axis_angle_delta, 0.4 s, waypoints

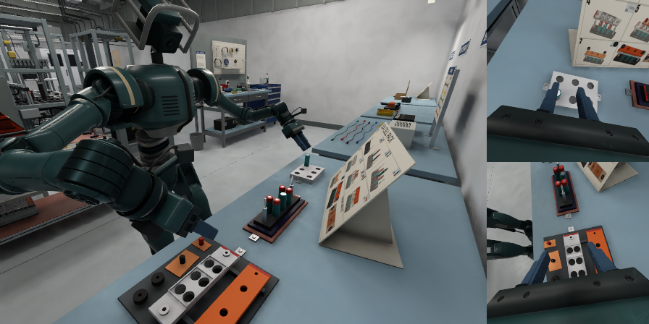R 476 -381 159, 10 64 -76, 99 -16 0, 72. L 528 316 114, 69 -12 -71, -17 -99 0, 34. Base. Camera 714 -645 428, -42 82 -38, 89 46 1

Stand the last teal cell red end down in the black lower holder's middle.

right position: 0.0 0.0 0.0
left position: -0.2 2.0 -2.4; rotation: 0.64 0.11 0.76 0.2
base: 0.0 0.0 0.0
